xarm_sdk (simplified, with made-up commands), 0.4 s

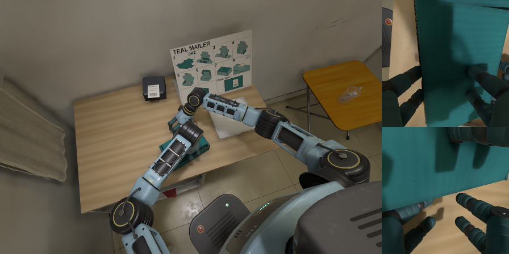R 578 -60 851, 4 53 -85, 10 84 53, 27, tips 19 -22 131, 19 22 131, -19 22 131, -19 -22 131. L 457 -39 891, 11 -1 -99, 99 -10 12, 56, tips 19 37 131, 19 -35 132, -19 -35 132, -19 37 131. Base. Camera 225 118 1701, 34 -26 -90, -62 -79 -1
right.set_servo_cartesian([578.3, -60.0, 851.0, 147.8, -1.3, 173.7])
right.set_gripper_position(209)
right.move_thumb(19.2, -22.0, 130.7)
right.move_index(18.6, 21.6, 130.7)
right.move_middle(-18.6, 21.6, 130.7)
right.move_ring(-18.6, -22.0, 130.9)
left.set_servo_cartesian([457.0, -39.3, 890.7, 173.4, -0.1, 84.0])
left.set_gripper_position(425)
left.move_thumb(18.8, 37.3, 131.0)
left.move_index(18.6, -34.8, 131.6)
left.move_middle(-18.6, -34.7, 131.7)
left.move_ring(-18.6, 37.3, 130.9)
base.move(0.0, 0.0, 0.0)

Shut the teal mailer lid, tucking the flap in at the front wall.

right.set_servo_cartesian([578.7, -59.8, 850.9, 147.8, -1.3, 173.7])
right.set_gripper_position(210)
right.move_thumb(18.3, -22.1, 130.7)
right.move_index(18.6, 21.8, 130.8)
right.move_middle(-18.6, 21.8, 130.8)
right.move_ring(-18.6, -22.1, 130.9)
left.set_servo_cartesian([451.0, -39.0, 878.9, 180.0, 0.0, 84.0])
left.set_gripper_position(254)
left.move_thumb(18.9, 26.6, 130.0)
left.move_index(18.6, -23.0, 129.6)
left.move_middle(-18.6, -22.9, 129.7)
left.move_ring(-18.6, 21.6, 129.8)
